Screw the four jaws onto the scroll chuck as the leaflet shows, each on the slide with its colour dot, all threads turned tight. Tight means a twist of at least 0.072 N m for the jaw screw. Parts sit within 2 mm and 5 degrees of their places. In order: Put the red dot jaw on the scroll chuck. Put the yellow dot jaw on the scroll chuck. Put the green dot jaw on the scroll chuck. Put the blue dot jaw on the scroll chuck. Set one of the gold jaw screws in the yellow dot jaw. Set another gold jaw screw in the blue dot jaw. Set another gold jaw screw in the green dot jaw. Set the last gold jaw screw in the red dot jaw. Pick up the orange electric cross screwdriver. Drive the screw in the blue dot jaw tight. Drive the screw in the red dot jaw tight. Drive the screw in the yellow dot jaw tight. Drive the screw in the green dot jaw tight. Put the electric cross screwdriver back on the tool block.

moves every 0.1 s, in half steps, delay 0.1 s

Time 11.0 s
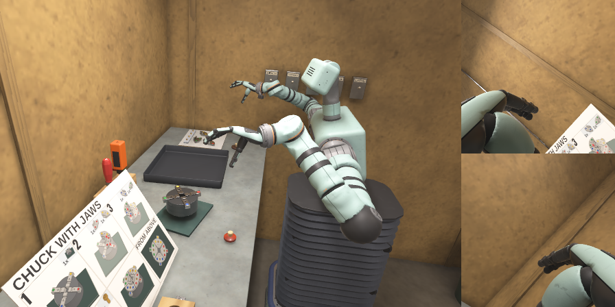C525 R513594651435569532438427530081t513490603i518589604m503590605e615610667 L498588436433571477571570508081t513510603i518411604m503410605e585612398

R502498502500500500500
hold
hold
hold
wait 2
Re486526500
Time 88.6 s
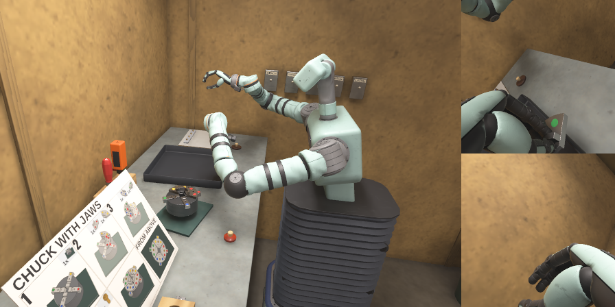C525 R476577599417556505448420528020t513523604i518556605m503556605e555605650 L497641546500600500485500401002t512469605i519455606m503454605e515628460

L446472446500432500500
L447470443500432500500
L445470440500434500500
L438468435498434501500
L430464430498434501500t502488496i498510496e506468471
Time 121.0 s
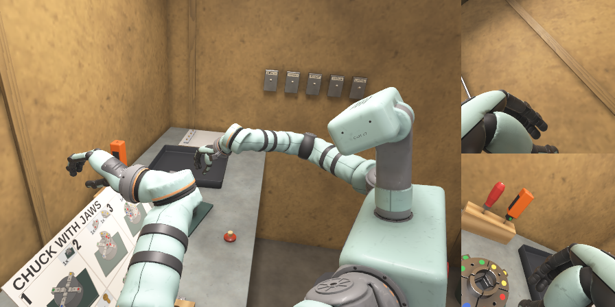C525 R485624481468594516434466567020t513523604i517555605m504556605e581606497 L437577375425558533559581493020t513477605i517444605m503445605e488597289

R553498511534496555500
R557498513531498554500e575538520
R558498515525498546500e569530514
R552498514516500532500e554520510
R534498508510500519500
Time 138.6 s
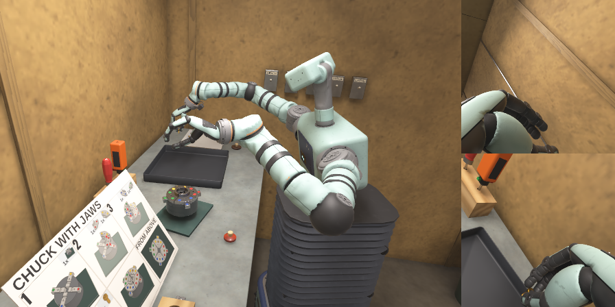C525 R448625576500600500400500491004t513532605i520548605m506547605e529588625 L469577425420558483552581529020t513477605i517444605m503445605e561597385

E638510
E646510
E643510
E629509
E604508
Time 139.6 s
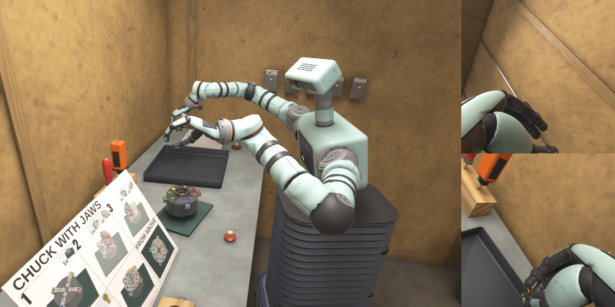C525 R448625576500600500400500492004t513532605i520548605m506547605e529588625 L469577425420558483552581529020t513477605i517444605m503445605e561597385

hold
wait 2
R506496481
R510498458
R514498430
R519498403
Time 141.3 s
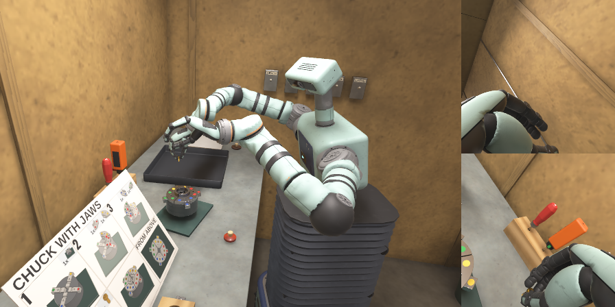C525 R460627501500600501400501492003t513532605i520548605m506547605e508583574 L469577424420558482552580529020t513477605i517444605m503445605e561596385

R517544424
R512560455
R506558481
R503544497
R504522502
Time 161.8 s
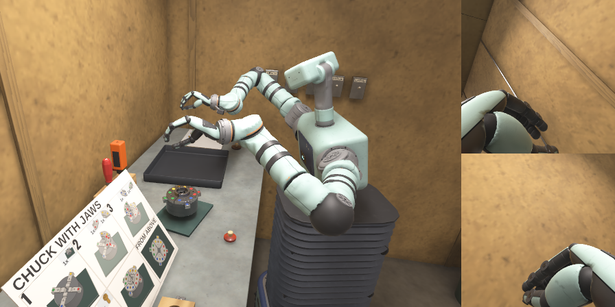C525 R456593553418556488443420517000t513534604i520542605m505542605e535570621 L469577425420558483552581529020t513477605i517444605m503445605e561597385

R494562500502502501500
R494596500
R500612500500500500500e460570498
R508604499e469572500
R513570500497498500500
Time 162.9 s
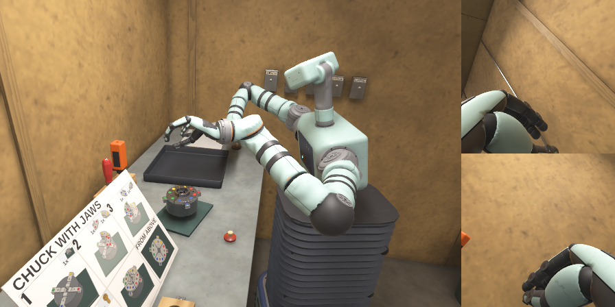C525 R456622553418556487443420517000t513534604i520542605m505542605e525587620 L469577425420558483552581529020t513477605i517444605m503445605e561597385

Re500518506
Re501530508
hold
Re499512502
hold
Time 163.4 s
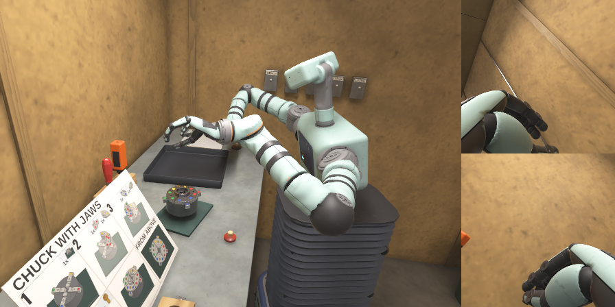C525 R456622553418556488443420517000t513534604i520542605m505542605e526591622 L469577425420558483552581529020t513477605i517444605m503445605e561597385

hold
hold
Re500524506
Re504550514
Re505562512
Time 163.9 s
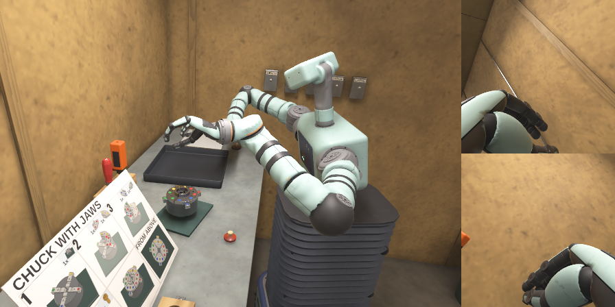C525 R456622553418556488443420517000t513534604i520542605m505542605e526596624 L469577425420558483552581529020t513477605i517444605m503445605e561597385

Re507566511
Re508570509
Re509574505
Re510576498
Re511578493
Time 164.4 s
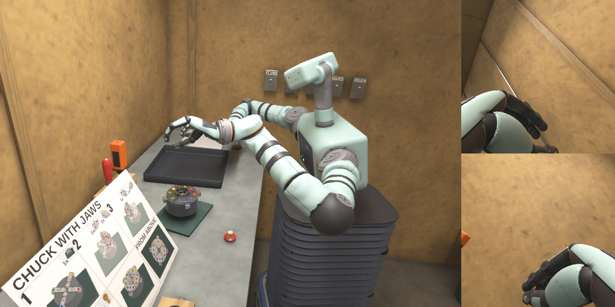C525 R456622553418556488442420517000t513534604i520542605m505542605e529616626 L469577425420558483552581529020t513477605i517444605m503445605e561597385

Re511576491
hold
hold
hold
hold
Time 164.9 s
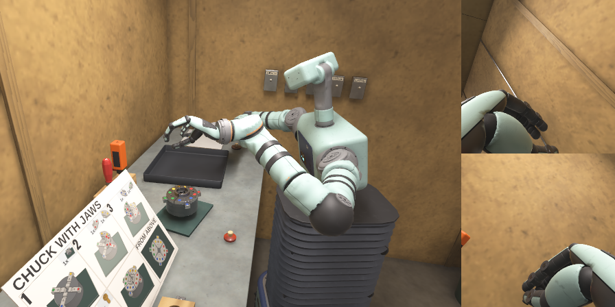C525 R456622553418556488443420517000t513534604i520542605m505542605e531625625 L469577425420558483552581529020t513477605i517444605m503445605e561597385

R509496518501500498500t500501500i499500500
R515496541501500496500t500497500i500504500m501504500
R524496570501500490500t500493500i501509500m501510500
R532496592501500483500t500491500i501513501m500512500
R533496607501502474500i500509500m500509500
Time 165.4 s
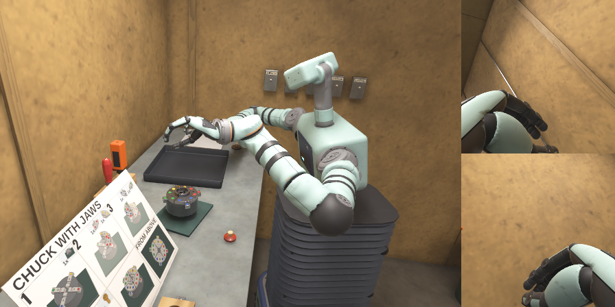C525 R461622568423562488436424516008t513529604i521549605m506550605e543615637 L469577425420558483552581529020t513477605i517444605m503445605e561597385

R531496615500506469500
R524500617500508463500
R515504618499510457500
R504506619498514453500
R495508620499518452500
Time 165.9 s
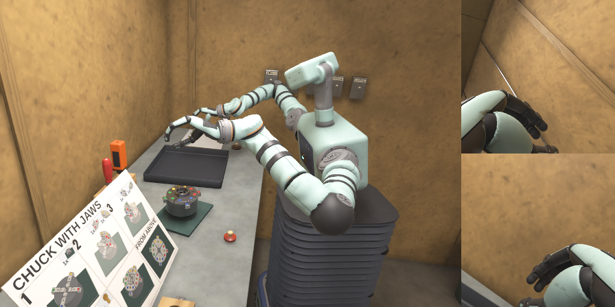C525 R466625600450586493415453522017t513525605i520554605m505554605e566584643 L469577425420558483552581529020t513477605i517444605m503445605e561597385

R486512619499520452500
R478520618499520455500
R471526614500522460500
R465530609501522464500e439558498
R460532605502520470500
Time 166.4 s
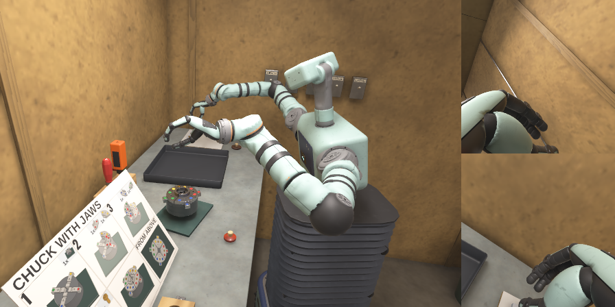C525 R459631633487599497409489540017t513525605i520554605m505554605e559591643 L469577425420558483552581529020t513477605i517444605m503445605e561597385

R459534604504518477500
R463544600504516485500
R467554588504512493500
R477570564505510497500
R486578538506508500500
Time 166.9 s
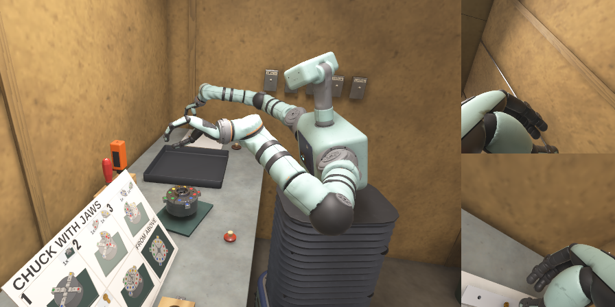C525 R449645659500600499414500552017t513525605i520554605m505554605e543605637 L469577425420558483552581529020t513477605i517444605m503445605e561597385

R493568518
R499550504
R503524497
hold
R503498497500500500500
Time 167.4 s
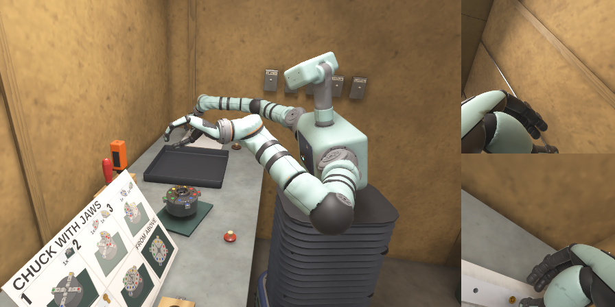C525 R448657662499600500415499553017t513525605i520554605m505554605e542610636 L469577425420558483552581529020t513477605i517444605m503445605e561597385

hold
hold
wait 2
R503496497
R503494497
R503494497
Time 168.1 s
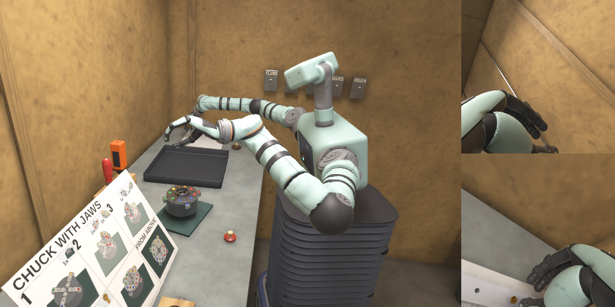C525 R448657661500600500415500553017t513525605i520554605m505554605e542610636 L469577425420558483552581529020t513477605i517444605m503445605e561597385

hold
hold
R501510498
R501522498
R501528498
R501532498
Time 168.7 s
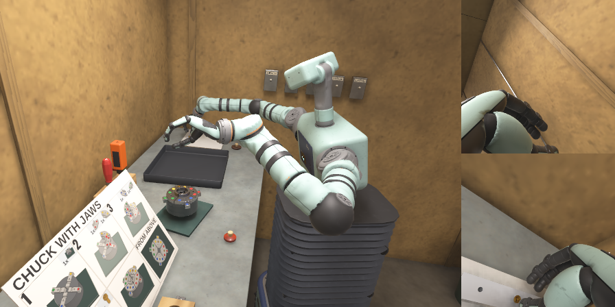C525 R448661661500600500415500553017t513525605i520554605m505554605e541612636 L469577425420558483552581529020t513477605i517444605m503445605e561597385

R504526498
R504514498
R501504498500502500500
hold
hold
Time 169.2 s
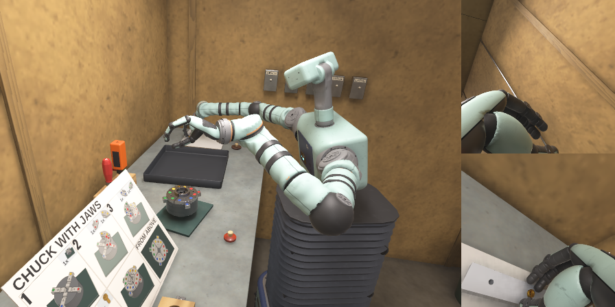C525 R448666661500600500416500554017t513525605i520554605m505554605e540615635 L469577425420558483552581529020t513477605i517444605m503445605e561597385

hold
Rt500503500i500497500m500498500
Rt500505500i500495500m500496500
Rt500505500
Rt500505500i500495500m500496500
Rt500500499i500500499m500496501
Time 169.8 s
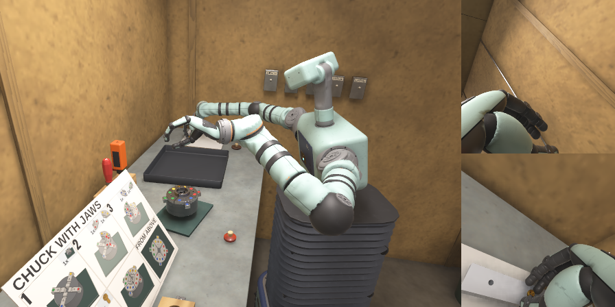C525 R448666661500600500416500554011t512527605i520551606m505550605e540615635 L469577425420558483552581529020t513477605i517444605m503445605e561597385

Rm500496500
Rt500500499i499500499m500495500
R504498498m500495500
Ri500501500m500499500
hold
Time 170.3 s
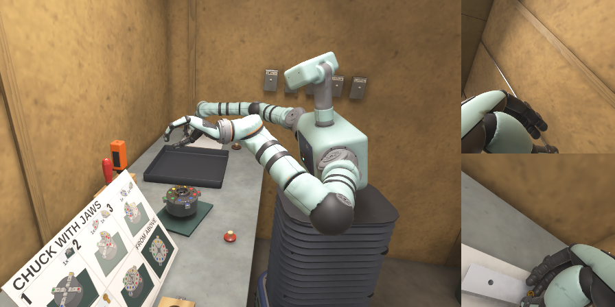C525 R448666661500600500416500554009t512527604i520551605m506546606e541614635 L469577425420558483552581529020t513477605i517444605m503445605e561597385

Rt501501500
hold
hold
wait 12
R503488500
R503474500
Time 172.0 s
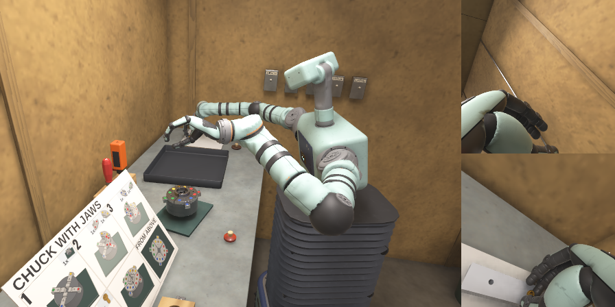C525 R448665661500600500416500554009t513528604i520552605m505547605e541614635 L469577425420558483552581529020t513477605i517444605m503445605e561597385

R501452498500498500500i500499500
R504436493500494500500
R507436464500490500500t500501501m500498500
R507460464500492500500t500504501i500497501m500496500
R504486485t500504500
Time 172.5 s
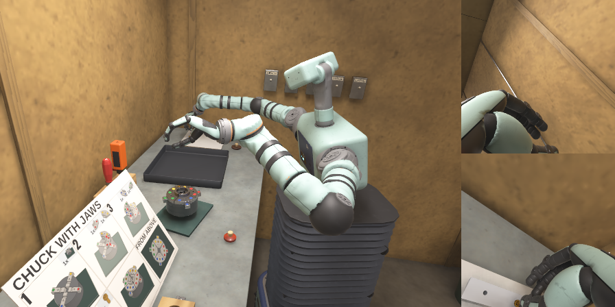C525 R448653656500600500413500549006t513529605i520551605m505544605e543608637 L469577425420558483552581529020t513477605i517444605m503445605e561597385

Rt500506500i500496500
Rt500506500i500494500
R503496500i500494500
Rm500499500
Rt500503499i499498499
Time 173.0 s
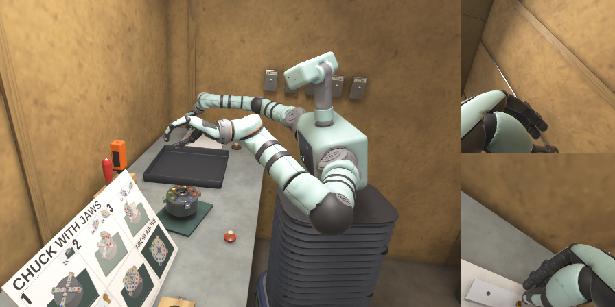C525 R448653656500600500413500549000t513535605i521544606m506543606e543608637 L469577425420558483552581529020t513477605i517444605m503445605e561597385

hold
hold
Rt500503499
Ri500499500
Rm500498499
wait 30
R502480507500502500500m499499499
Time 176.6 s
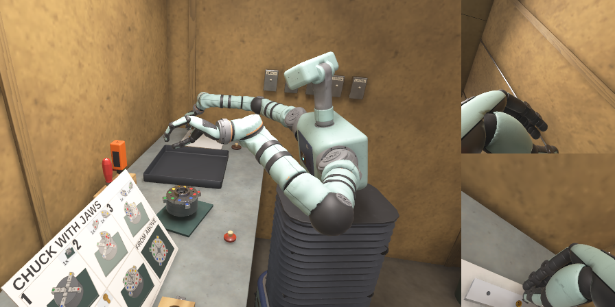C525 R448653656500600500413500549000t513535605i520544606m506542606e543608637 L469577425420558483552581529020t513477605i517444605m503445605e561597385

R501470514500504500500t499499500i500502500m500502500
R502492520502506501500t499494500i501508501m500508500
R499520523502508501500t499490500i500510500m500511500
R500532516t500490500
R502532504
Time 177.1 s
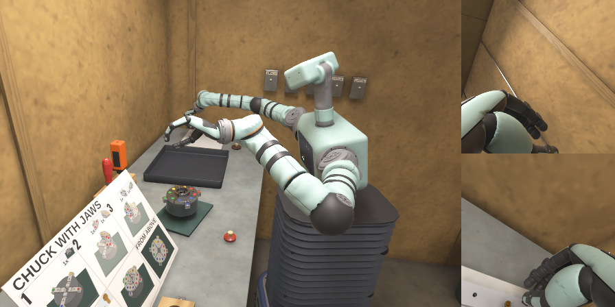C525 R448653661500600500415500553009t512529605i520551606m506550606e541610636 L469577425420558483552581529020t513477605i517444605m503445605e561597385

R503520500
hold
hold
hold
R504508498
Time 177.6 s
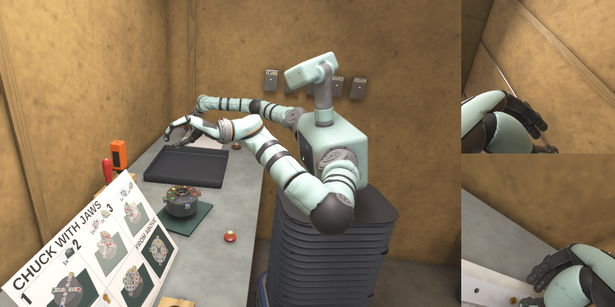C525 R448657661500600500415500553017t513525605i520554606m505554606e541611636 L469577425420558483552581529020t513477605i517444605m503445605e561597385

R504520498
R503528497
R503530497498500499500
R503524497
R504514498
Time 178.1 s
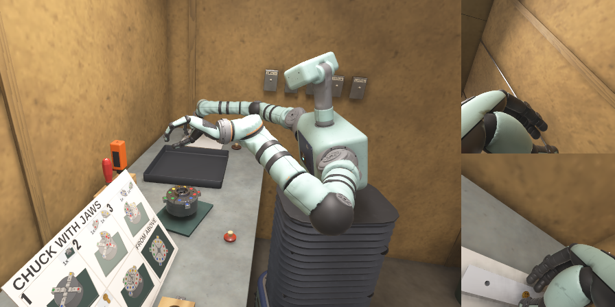C525 R448665661500600500415501553017t513525605i520554606m505554606e541614635 L469577425420558483552581529020t513477605i517444605m503445605e561597385

R503504500
R503498500
Rm500501500
hold
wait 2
Rt500507499i500493499m500495500
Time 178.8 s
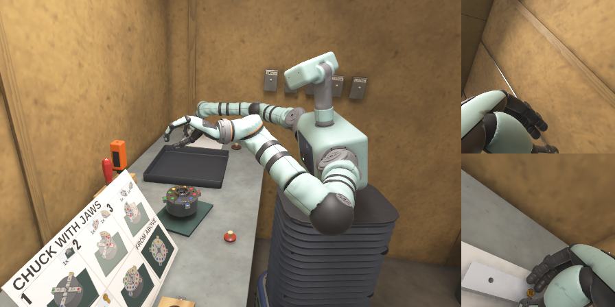C525 R448666661500600500415500553017t513524605i520554606m505554605e541615635 L469577425420558483552581529020t513477605i517444605m503445605e561597385

hold
Rt500506500i500498500
Rt500499500m500495500
Rt500499500m500495500
Rm500495500
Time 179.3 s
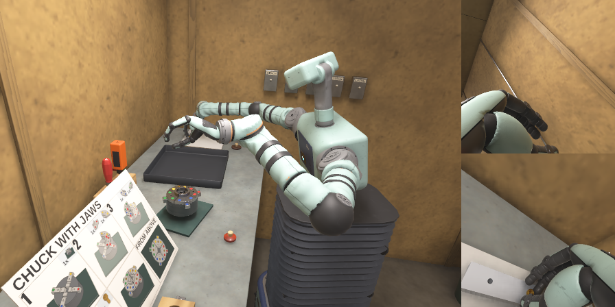C525 R448666661500600500415500553009t513529605i521552606m505548605e541615635 L469577425420558483552581529020t513477605i517444605m503445605e561597385

Rm500495500
Rt500503499i499497499m500500499
hold
R503498497
Rm500501500
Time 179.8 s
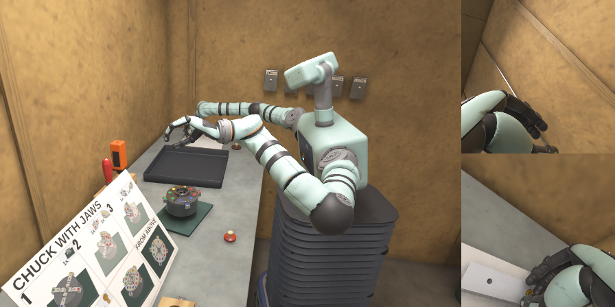C525 R448666661500600500415500553008t512528604i520552606m505545605e541615635 L469577425420558483552581529020t513477605i517444605m503445605e561597385

hold
hold
hold
hold
hold
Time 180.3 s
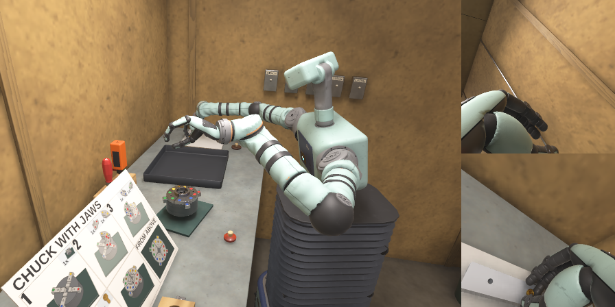C525 R448666661500600500415500553008t512528604i520552606m505546605e541615635 L469577425420558483552581529020t513477605i517444605m503445605e561597385

hold
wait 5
R503486500
R503472500
R503452497502498501500
R502438491502496501500
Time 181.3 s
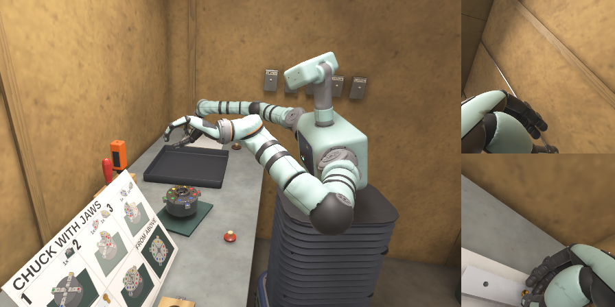C525 R448661661500600500415500553005t513530604i519550605m505546605e541613636 L469577425420558483552581529020t513477605i517444605m503445605e561597385

R506436465500492500500t500503500i500496500m500496500
R509460465500492500500
R506486484i500496500m500496500
Rt500503500i500495500
hold
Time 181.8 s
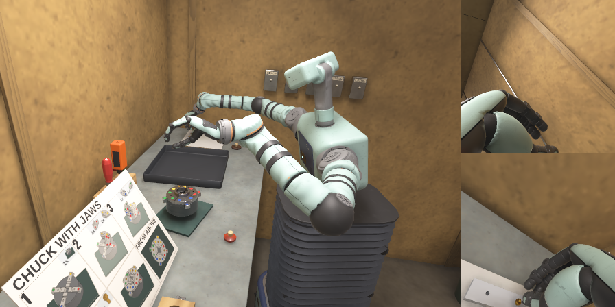C525 R449653656500600501413500549000t513533604i520545605m505542605e544609638 L469577425420558483552581529020t513477605i517444605m503445605e561597385

Rt500503501
Rt500503501i500498500
Rt500501500m500498500
Rt500502499i500498500
Rm500499499
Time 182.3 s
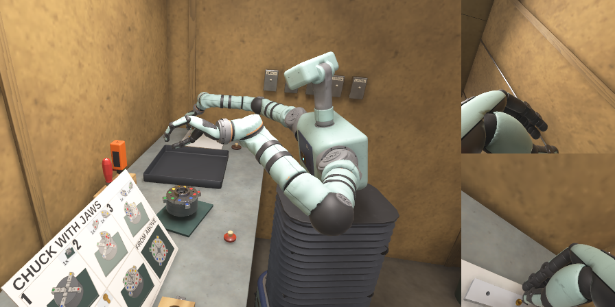C525 R449653656500600500413500549000t513534605i520543606m506542606e544609638 L469577425420558483552581529020t513477605i517444605m503445605e561597385

hold
Rt500503499m500499499
hold
R502504504500502500500t500501500i500500499m499500500
R500516513500504500500t500496500i500505500m500505500
R499524520500506500500t500492500i501509500m500510500
R497526521500508500500t500491500i500511500m500511500
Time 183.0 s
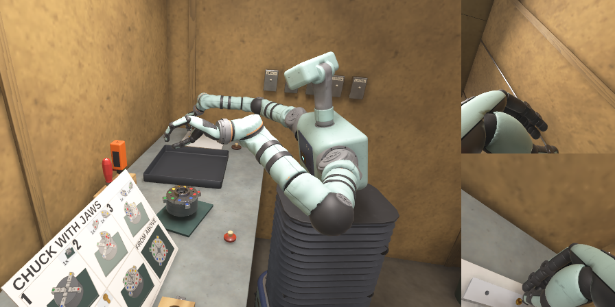C525 R448656658500600500414500551000t513533605i520544605m505544605e542611637 L469577425420558483552581529020t513477605i517444605m503445605e561597385

R498518514
R502506504
hold
hold
hold
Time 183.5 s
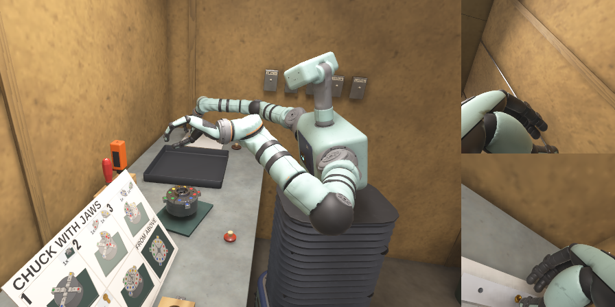C525 R448659661500600500415500553016t513525605i520554605m505554605e541612636 L469577425420558483552581529020t513477605i517444605m503445605e561597385

hold
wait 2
R503510500
R502526501
R503528500
R503520500
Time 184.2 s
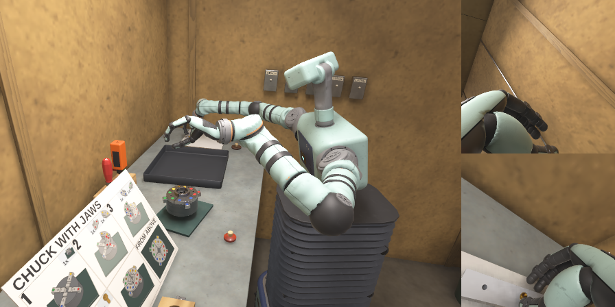C525 R448664661500600500415500553016t513525605i520554605m505554605e541615635 L469577425420558483552581529020t513477605i517444605m503445605e561597385

R501508498
hold
R504496498
hold
Rt500504500i500498500m500497500
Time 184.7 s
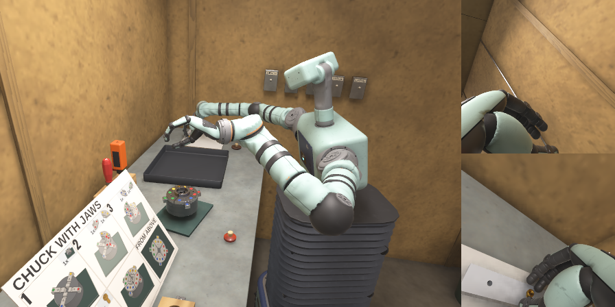C525 R448666661500600500415500553016t513525605i520554605m505554605e541615635 L469577425420558483552581529020t513477605i517444605m503445605e561597385

Rt500506500i500496500m500495500
Rt500506500i500496500m500495500
Rt500501499i500495500m500495500
Rt500500499i500495500m500495500
Ri500495500m500495500
Ri500495500m500495500
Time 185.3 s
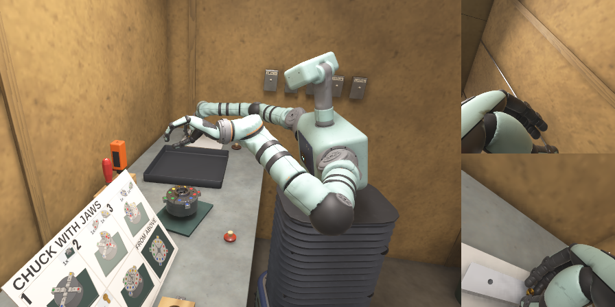C525 R448666661500600500415500553007t512528604i520547605m505547605e541615635 L469577425420558483552581529020t513477605i517444605m503445605e561597385

Ri500496500m500499500
Rt500502500i499500500
Rm500500499
hold
hold
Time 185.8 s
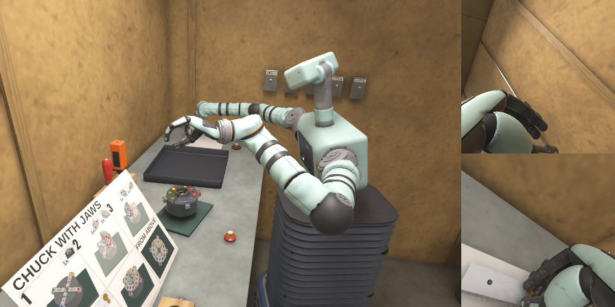C525 R448666661500600500415500553004t512528604i520545606m505545605e541615635 L469577425420558483552581529020t513477605i517444605m503445605e561597385

R500496500
R499496502
hold
R502494501
R503490500
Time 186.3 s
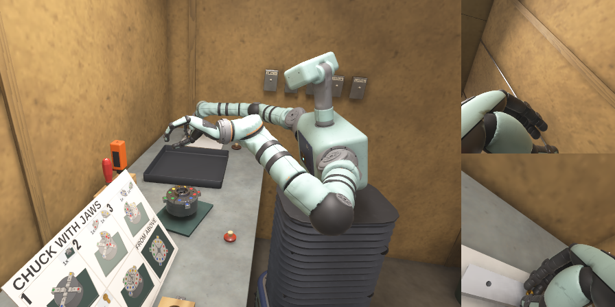C525 R447666662500600500415500553004t512529604i519546606m505545605e540616635 L469577425420558483552581529020t513477605i517444605m503445605e561597385

R503486500
R503482500
R504476498
R503470497
R501464498
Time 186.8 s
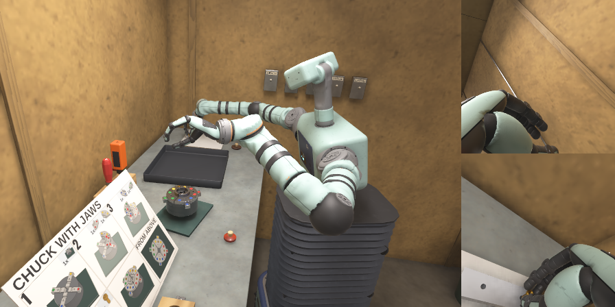C525 R447662662500600500415500553004t512529604i519546606m505545605e540613635 L469577425420558483552581529020t513477605i517444605m503445605e561597385

R503462500
R504464498
R501476498
R501490498
hold
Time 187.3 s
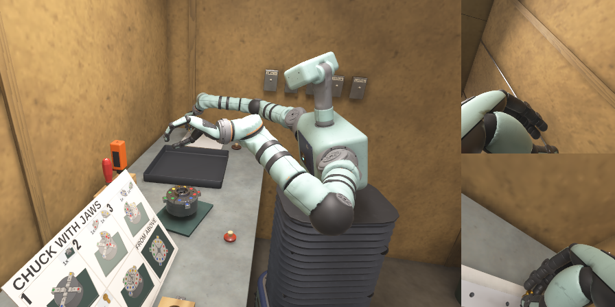C525 R447655662500600500415500553004t512529604i519546606m505545605e540611635 L469577425420558483552581529020t513477605i517444605m503445605e561597385

hold
E501500
E515501
E540504
E572507
E602510
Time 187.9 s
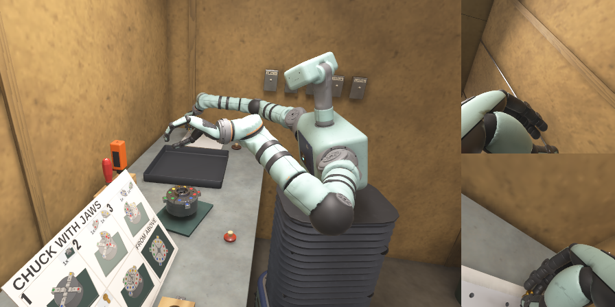C525 R447655662500600500415500553004t512529604i519546606m505545605e540611635 L469577425420558483552581529020t513477605i517444605m503445605e561597385

E626513
E642515
E648515
E644514
E629513
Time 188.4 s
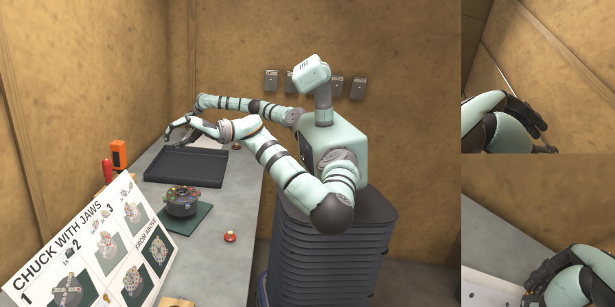C525 R447655662500600500415500553004t512529604i519546606m505545605e540611635 L469577425420558483552581529020t513477605i517444605m503445605e561597385

E604511
E572507
hold
hold
hold
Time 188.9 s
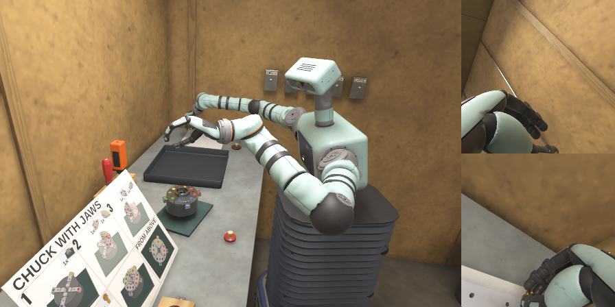C525 R447655662500600500415500553004t512529604i519546606m505545605e540611635 L469577425420558483552581529020t513477605i517444605m503445605e561597385

hold
hold
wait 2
R506494481
R508490458500496500500
R512486431500492500500
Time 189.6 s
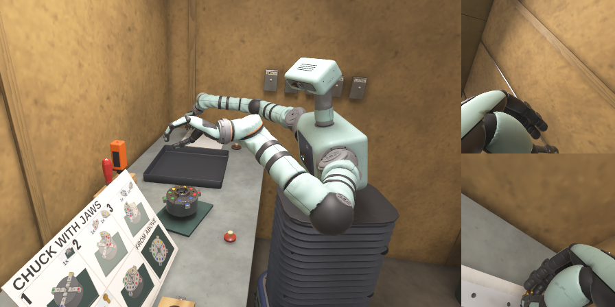C525 R448654659500600500415500553004t512529604i519546606m505545605e542610637 L469577425420558483552581529020t513477605i517444605m503445605e561597385

R514482407500488500500
R517480391500486500500
R518478383498484499500
R518478383498480499500
R516480382498478499500e492492494
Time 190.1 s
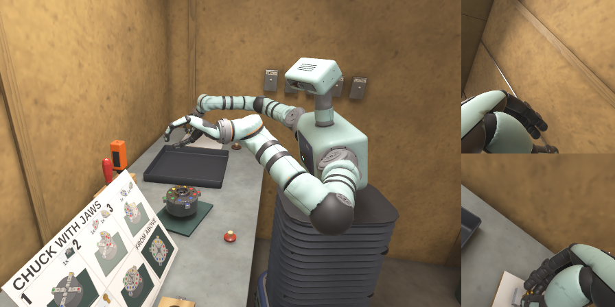C525 R451650631500600501409499541004t512529604i519546606m505545605e546607639 L469577425420558483552581529020t513477605i517444605m503445605e561597385

R517480380498476499500
R517478380498474499500
R517480380498470499500
R515480381498468499500
R516480382498466499500
